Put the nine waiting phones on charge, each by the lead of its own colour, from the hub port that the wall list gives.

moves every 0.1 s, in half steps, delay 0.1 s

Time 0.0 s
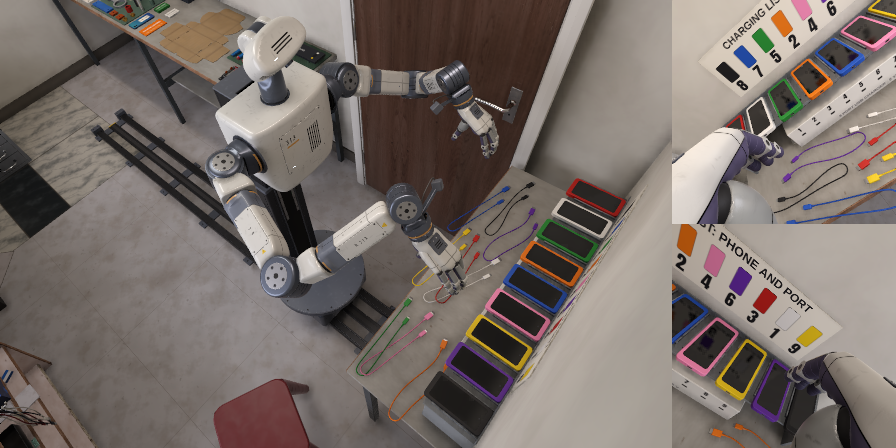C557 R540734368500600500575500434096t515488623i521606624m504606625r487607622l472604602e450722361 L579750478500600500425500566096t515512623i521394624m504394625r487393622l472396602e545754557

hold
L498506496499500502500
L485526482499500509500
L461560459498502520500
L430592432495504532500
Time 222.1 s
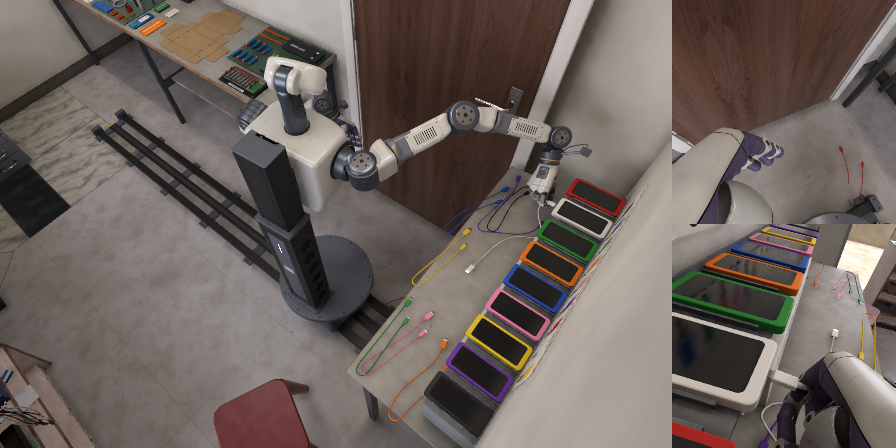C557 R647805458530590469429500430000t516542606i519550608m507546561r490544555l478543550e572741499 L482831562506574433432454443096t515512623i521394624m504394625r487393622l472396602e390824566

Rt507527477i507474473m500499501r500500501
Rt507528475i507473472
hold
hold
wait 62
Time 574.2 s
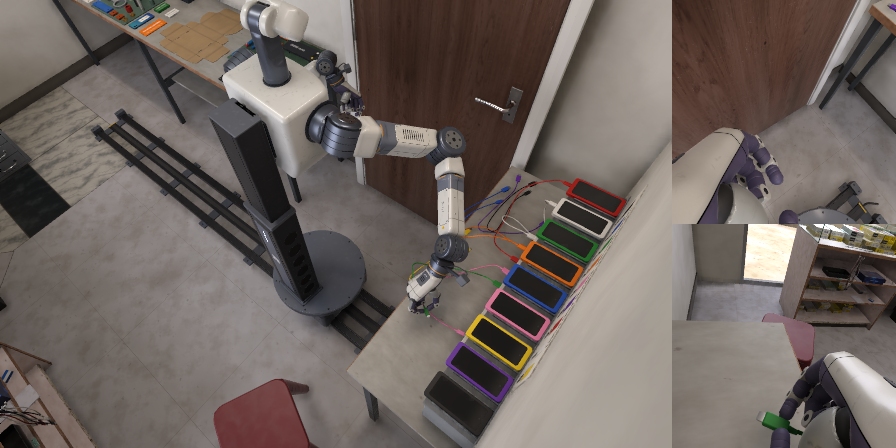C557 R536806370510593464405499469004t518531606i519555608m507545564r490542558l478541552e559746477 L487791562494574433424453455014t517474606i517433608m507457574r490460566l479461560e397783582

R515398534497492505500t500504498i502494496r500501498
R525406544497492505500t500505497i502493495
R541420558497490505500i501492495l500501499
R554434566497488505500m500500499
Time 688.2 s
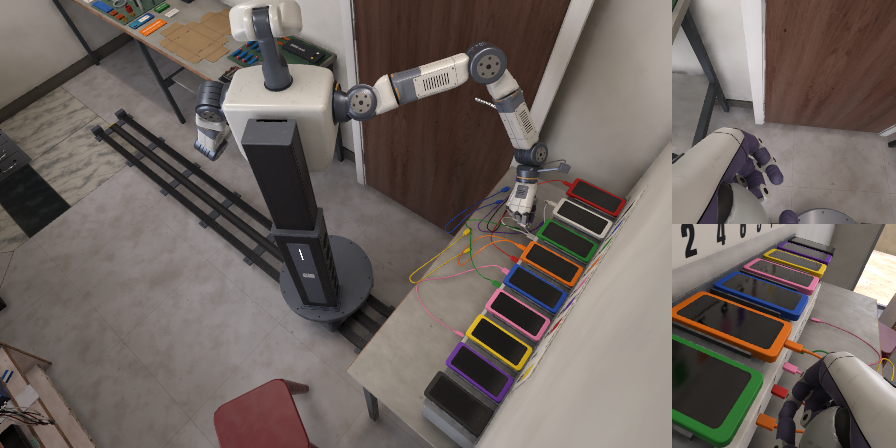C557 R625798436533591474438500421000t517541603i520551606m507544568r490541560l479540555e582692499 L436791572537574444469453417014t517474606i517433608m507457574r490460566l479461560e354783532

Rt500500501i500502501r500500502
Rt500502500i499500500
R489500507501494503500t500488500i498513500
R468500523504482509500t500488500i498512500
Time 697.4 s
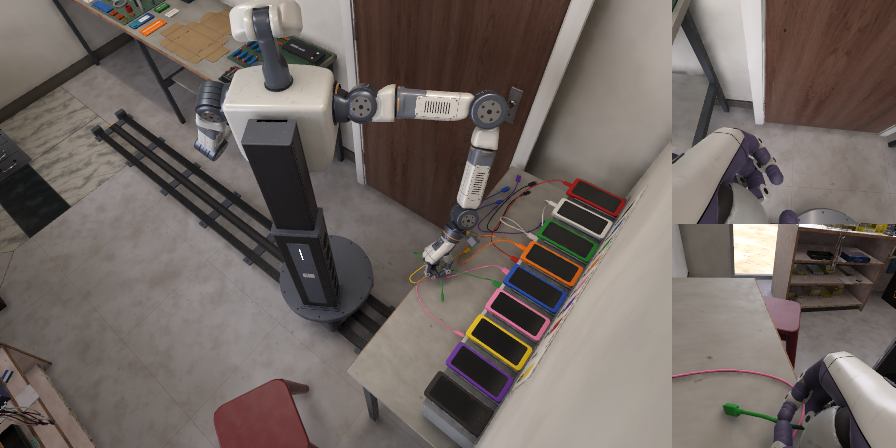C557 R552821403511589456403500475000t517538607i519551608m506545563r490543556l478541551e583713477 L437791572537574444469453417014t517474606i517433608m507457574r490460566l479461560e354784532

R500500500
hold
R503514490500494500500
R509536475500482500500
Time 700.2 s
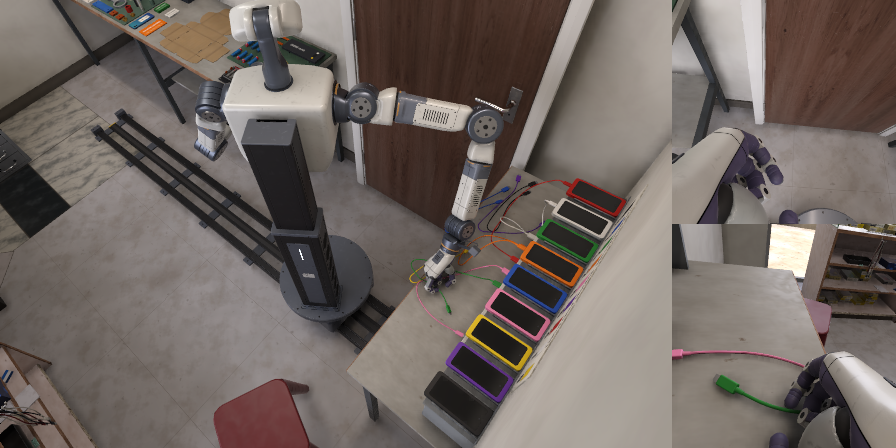C557 R555831397518589459409500459013t518527607i518567608m506543574r490541564l479539559e582722473 L436791572537574444469453417014t517474606i517433608m507457574r490460566l479461560e354784532

hold
hold
R500498500
R500486500
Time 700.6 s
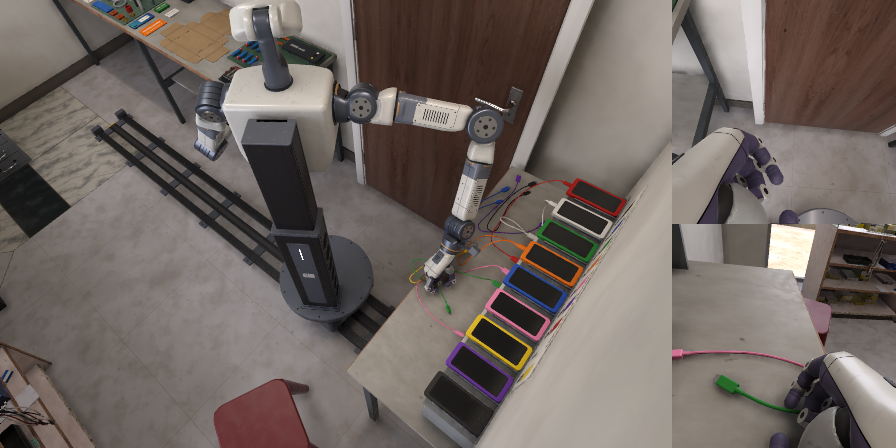C557 R555831397518589459409500459013t517527607i518567608m506543574r490541566l479539560e582722473 L436791572537574444469453417014t517474606i517433608m507457574r490460566l479461560e354784532

R502474497
R509468484502504501500
R516470472505508503500
R520472465508508502500
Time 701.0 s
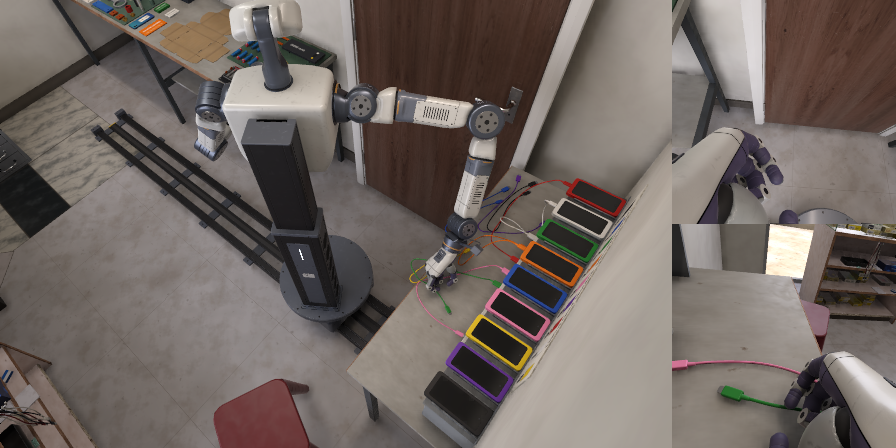C557 R556826395517590459408499461013t517527607i518567608m506543574r490541566l479539560e582719474 L436791572537574444469453417014t517474606i517433608m507457574r490460566l479461560e354784532

R522476462510508503500
R526478459510510503500
R519486472508508502500
hold
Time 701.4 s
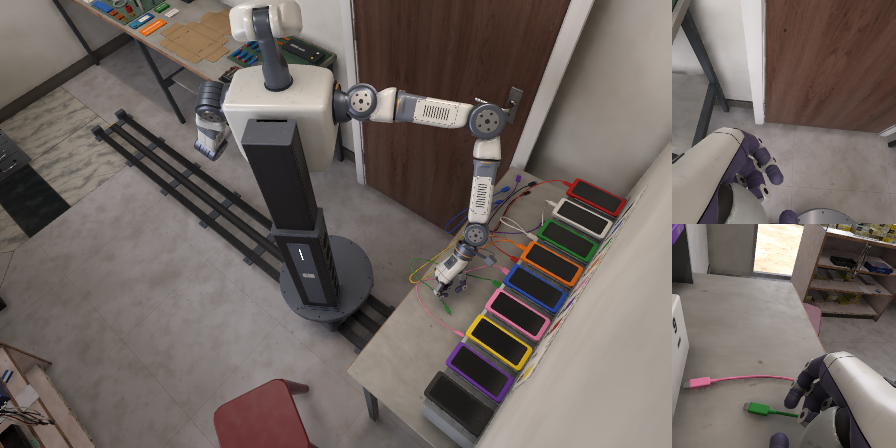C557 R561821387512592464406500467013t517527607i518567608m506543574r490541566l479539560e582719471 L436791572537574444469453417014t517474606i517433608m507457574r490460566l479461560e354784532

hold
hold
R500498500
R499502497500498500500
R488520484500488500500t500503499i500497499l500500499
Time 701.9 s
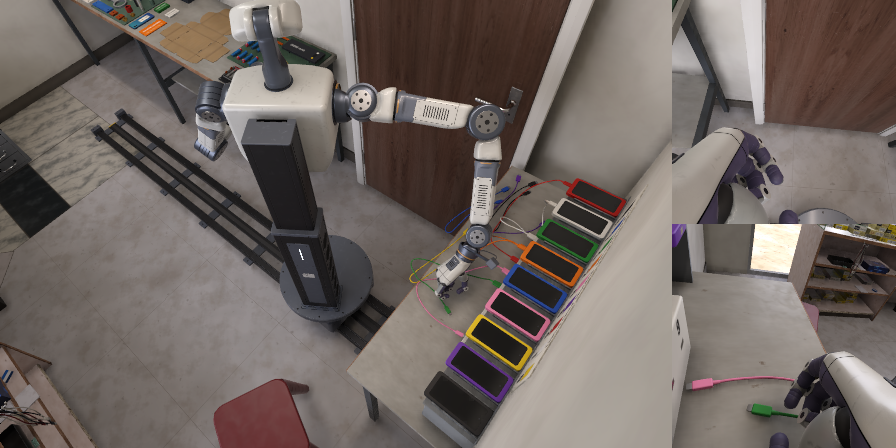C557 R561821387512593465405500467013t517527607i518567608m506543574r490541566l479539560e582719471 L436791572537574444469453417014t517474606i517433608m507457574r490460566l479461560e354784532

R476540470500476500500t500501500i500499500l500501500
R473550466500474500500t500503499i500498499
R481548473498480499500t500499500i500500501
R490540485498488499500
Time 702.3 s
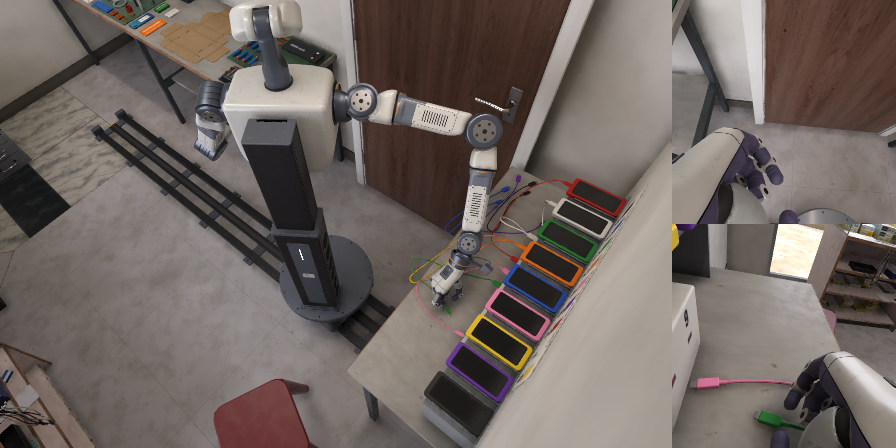C557 R558827382516593467410500455011t518529606i518565607m506543574r490541566l478539559e580724466 L436791572537574444469453417014t517474606i517433608m507457574r490460566l479461560e354784532

R498528496l500499500
R499514502
R499506502
hold
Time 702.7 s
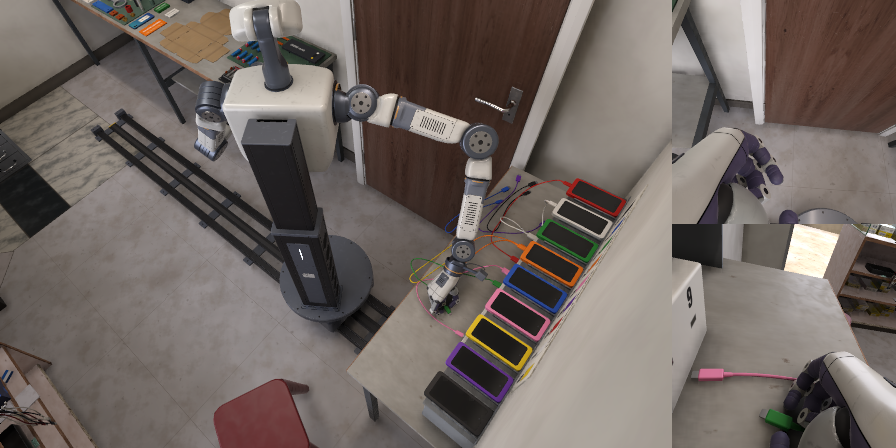C557 R556833380518592467413500451012t518528606i518565608m506543574r490541566l478539560e578729463 L436791572537574444469453417014t517474606i517433608m507457574r490460566l479461560e354784532

Rt499500501
Rt500504501i500495500
Rt500505500
hold
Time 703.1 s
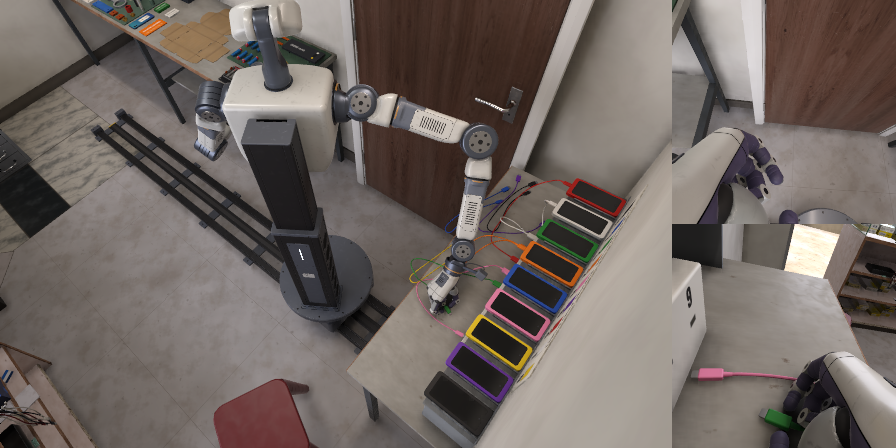C557 R557833380519592467413500451009t518529606i518563608m506543574r490541566l478539560e578729464 L436791572537574444469453417014t517474606i517433608m507457574r490460566l479461560e354784532

R498504499i500495500
Rt499502500
Rt499502500i500495500
Rt500503500i501495500
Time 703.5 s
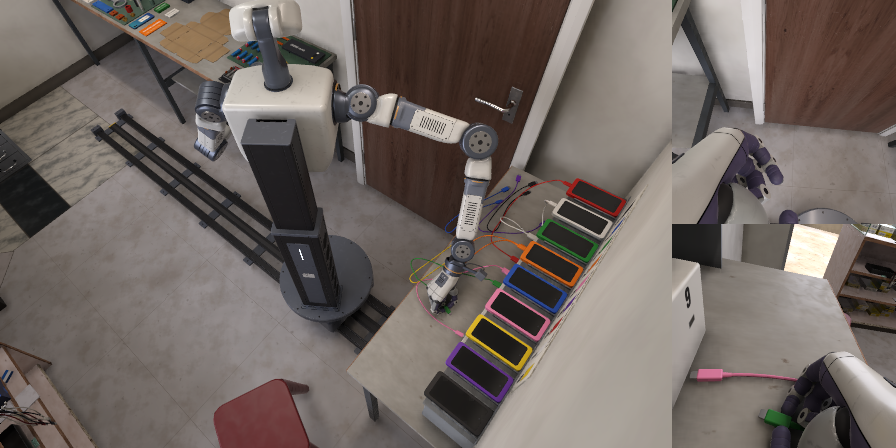C557 R556833380518592467413500451003t518533606i518558608m506543574r490541566l478539560e578729464 L436791572537574444469453417014t517474606i517433608m507457574r490460566l479461560e354784532

Rt500501499i500498499
Rt500503498i501496497m500500497r500500497l501501498
Rt500506497i501494496l501501497
Rm500500497r500500497
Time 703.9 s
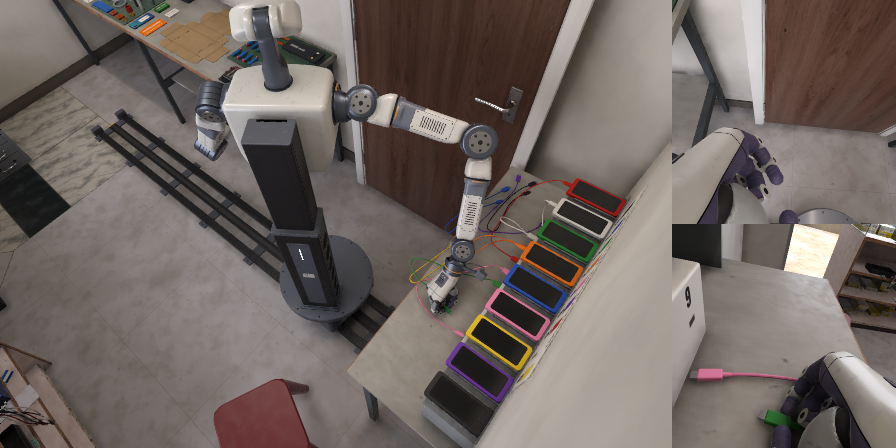C557 R556833380518592467413500451001t518534605i519557607m506544572r490541564l479539558e578729463 L436791572537574444469453417014t517474606i517433608m507457574r490460566l479461560e354784532

R502498501t500507498i501493497m500500497r500500497l501500498
R502492501i501492497m500500497r500500497l501500498
R500482500t500506498i501493497m500500497l500500498
R500476500t501503499i501495498m500500497r500500497l500500498
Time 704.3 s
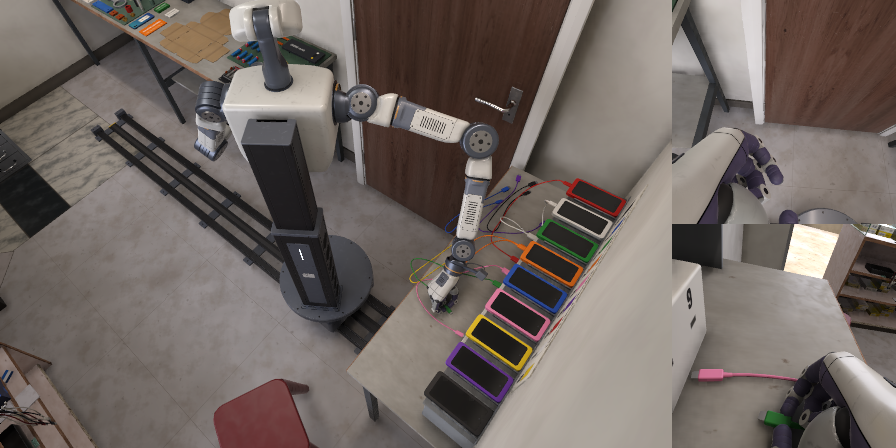C557 R556832380518593467413500451001t517534606i518557608m506544569r490541561l479540555e578729464 L436791572537574444469453417014t517474606i517433608m507457574r490460566l479461560e354784532

R500466500t501502499i501496498m500500497l500500498
R500462500r500501498l500501498
R500472500m500501498
Rm500501499
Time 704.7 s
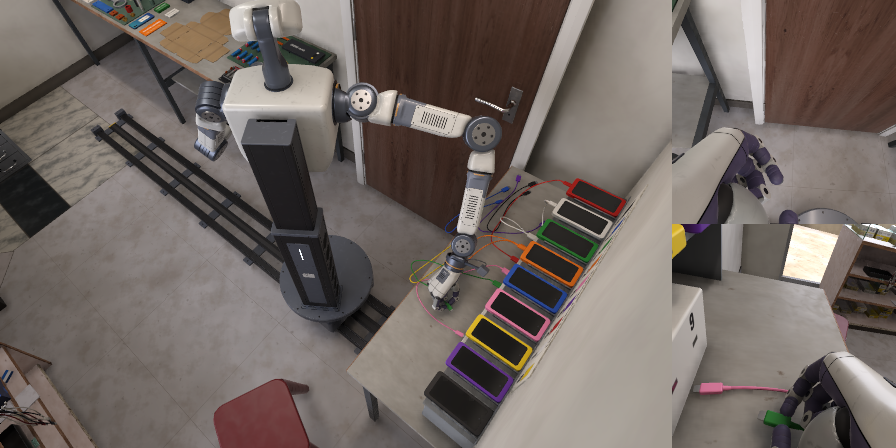C557 R556825380519592467413500451001t518534606i519557608m506544565r490541558l479540553e579724465 L436791572537574444469453417014t517474606i517433608m507457574r490460566l479461560e354784532

hold
hold
R500464512
R501426526499498502500
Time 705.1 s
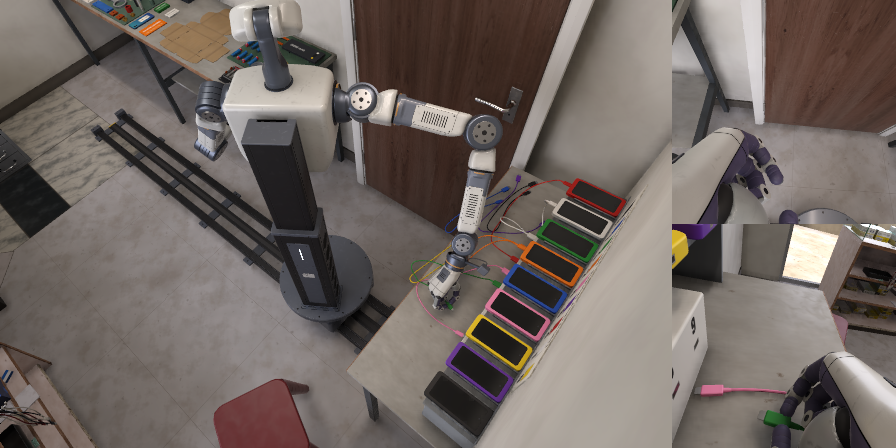C557 R556825380518593467413500451002t518534606i519557608m506544565r490541558l479541553e580723465 L437791572537574444469453417014t517474606i517433608m507457574r490460566l479461560e354784532

R505402535498498503500t500503499r499501500
R503402539498498503500t500504498i501495497r499501499l500501499
R504400537498498503500t500505498i501494497m500500499
R505400535498498503500t500506497i501494496r500501498
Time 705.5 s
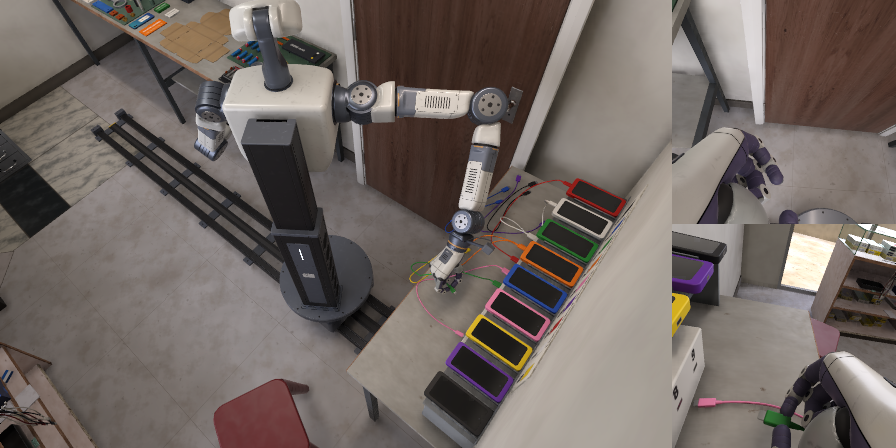C557 R557805387517592466414497450002t518534606i519557608m506545565r490542558l478541552e583713478 L436791572537574444469453417014t517474606i517433608m507457574r490460566l479461560e354784532

R508404539498498503500i501493496l500500499
R514406545498496503500t501507497i501492496m500501499
R528418555496494502500
R542434563496494500500
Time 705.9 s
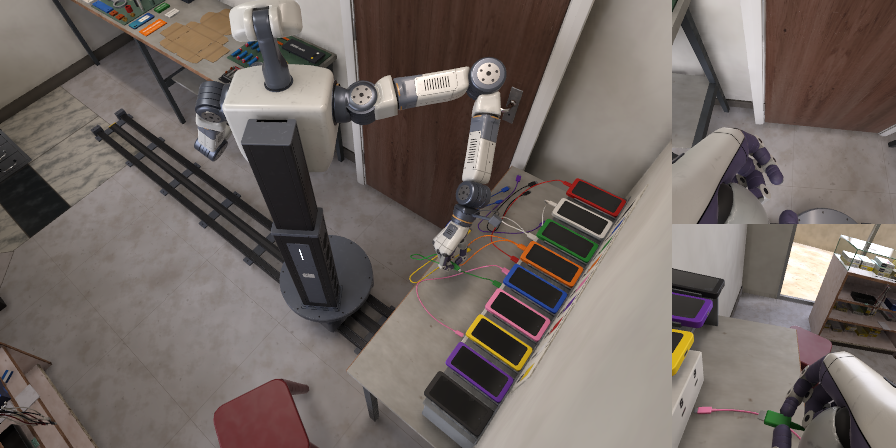C557 R559785396516592465415495448002t518534606i518556608m506545563r490543556l478541551e584704496 L436791572537574444469453417014t517474606i517433608m507457574r490460566l479461560e354784532

R554454570496492500500
R564474574496490500500e474500598
R570490575496488500500e471512591
R575500575497488498500t501505498i501495497e468516583
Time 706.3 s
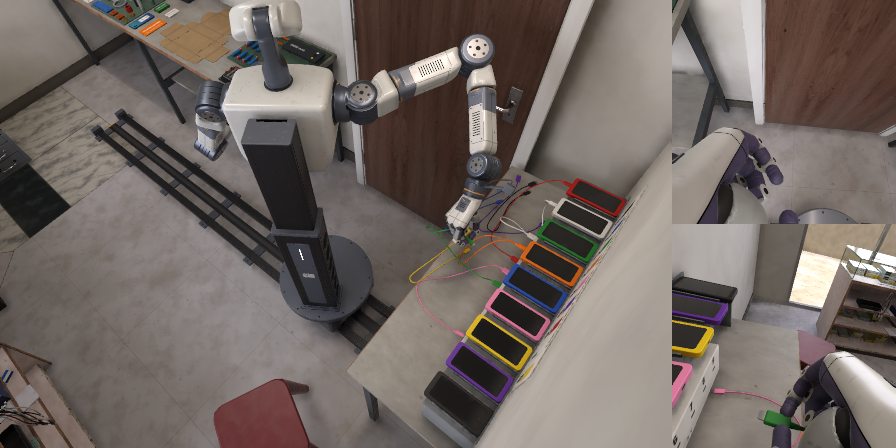C557 R571776411519591462419493442002t518534606i518556608m506545563r490543556l478541551e579700517 L436791572537574444469453417014t517474606i517433608m507457574r490460566l479461560e354783532

R575504575498488496500t501502499i501497498e467516573
R576504576497488498500m500499501r500500501l501500501e466518568
R577506574497488498500e465522561
R577506574497488498500t500503499m500499502e465526556 Le500502500
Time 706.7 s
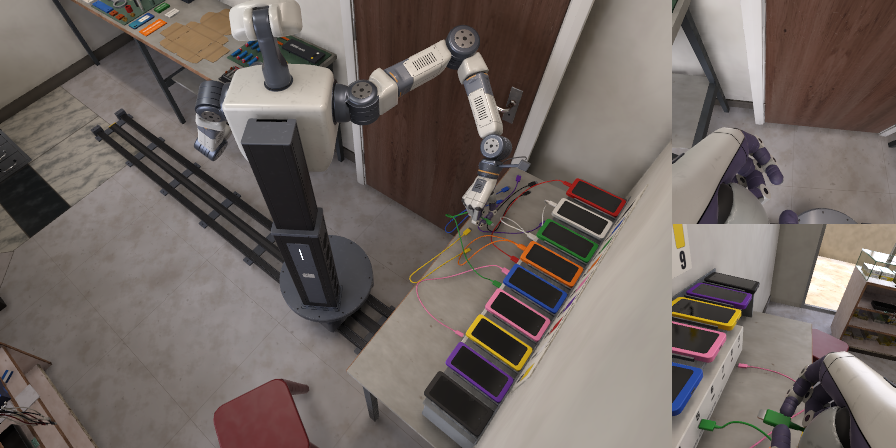C557 R587777427523589462424492436002t518534606i519557608m506545563r490543557l478541552e572703533 L436791572537574444469453417014t517474606i517433608m507457574r490460566l479461560e354783532

R577508572498488496500e469528547
R578514570498488496500 Le499494497
R577530555500488496500i500496498r500500501
R578542538501490494500
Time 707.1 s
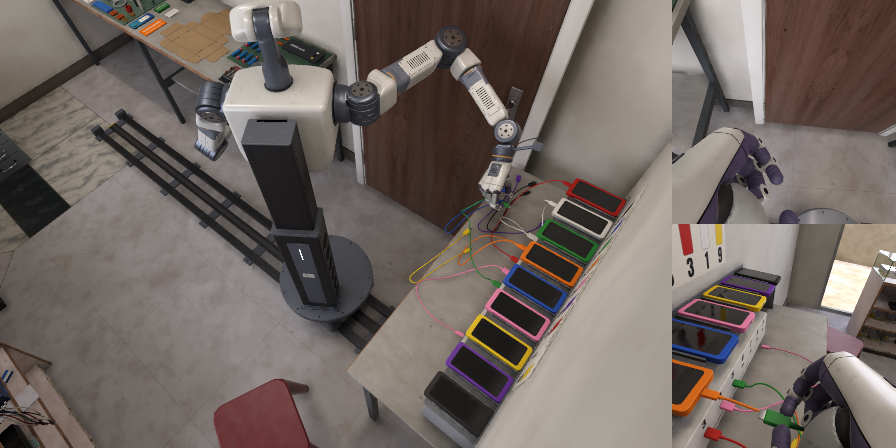C557 R603779442529588462429493430002t518534606i519557608m506544565r490543557l478541552e565710543 L436791572537574444469453417014t517474606i517433608m507457574r490460566l479461560e354784532

R570564506503494495500
R560574479505498496500
R549568466
R540552467t500504498i501495497m500500499r500500499
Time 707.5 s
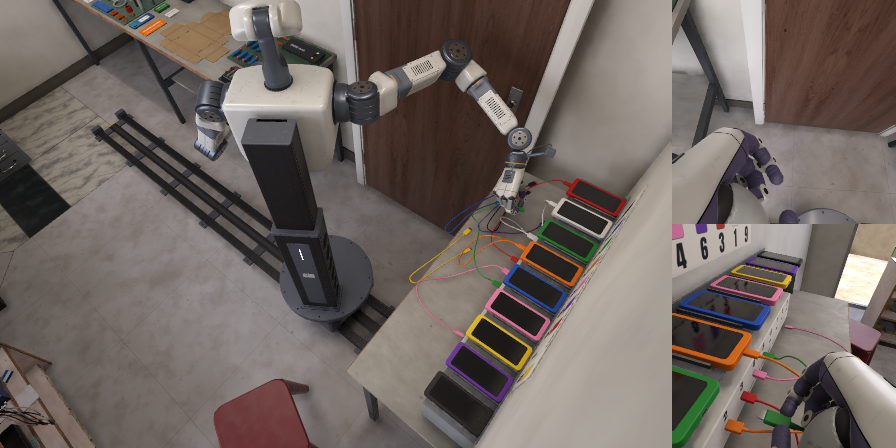C557 R617792442533588465431496427002t518534606i518557608m506544565r490543558l479541552e569718538 L437791572537574444469453417014t517474606i517433608m507457574r490460566l479461560e354783532

R523528481t500505498i501494497
Rt500506497m500501498r500500498l500500499
Rt500503499i501496498
Rm500501500r500500499
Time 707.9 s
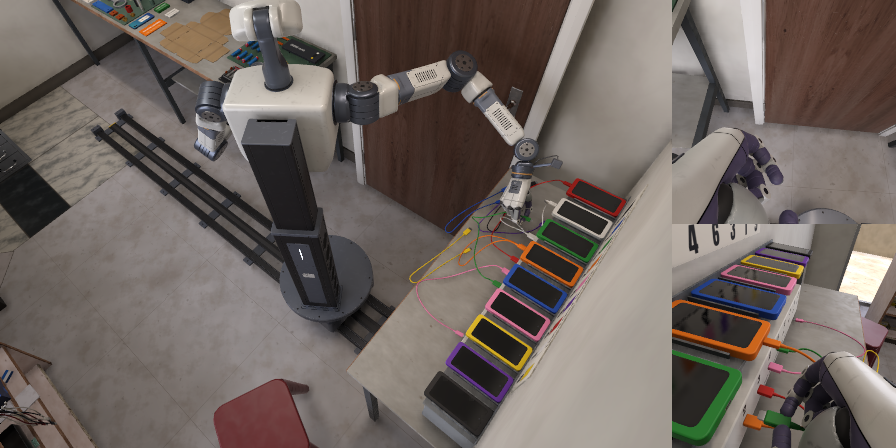C557 R621798439533588465431497427002t518534606i518557608m506545563r490543557l478541552e572723531 L436791572537574444469453417014t517474606i517433608m507457574r490460566l479461560e354783532

Rm500500501r500500501l500500501
Rm500499502
R506500494502502501500
R518500485506502506500
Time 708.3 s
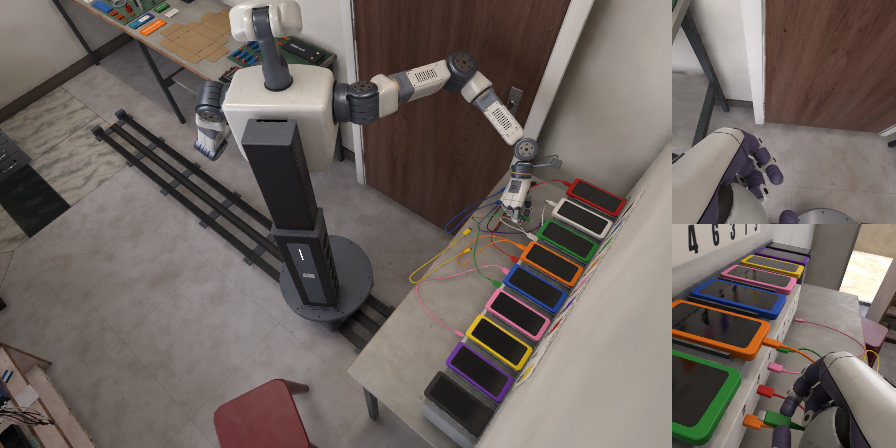C557 R621797439533588465432497427002t518534606i519557608m506545565r490542557l478541552e572723531 L437791572537574444469453417014t517474606i517433608m507457574r490460566l479461560e354783532

R526500478508504507500
R525502477508504507500
R516500484506502506500
hold
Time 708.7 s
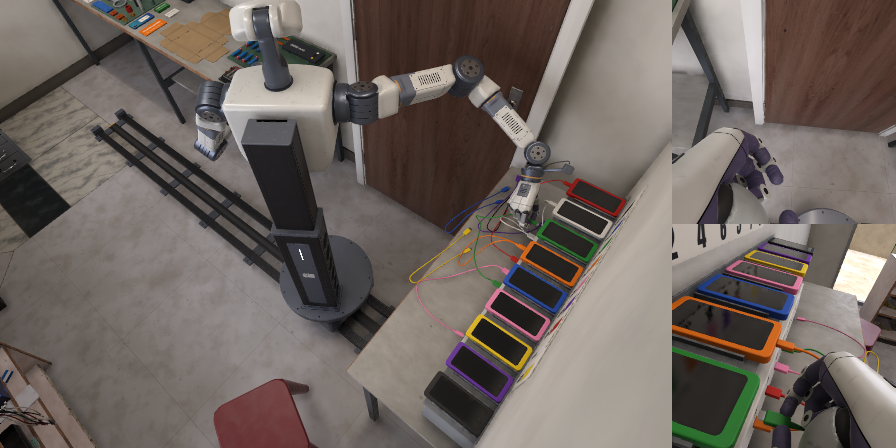C557 R626798435528591469430497429002t518534606i519557608m507544565r490543557l478541552e576722524 L437791572537574444469453417014t517474606i517433608m507457574r490460566l479461560e354783532

R502498501
hold
hold
hold
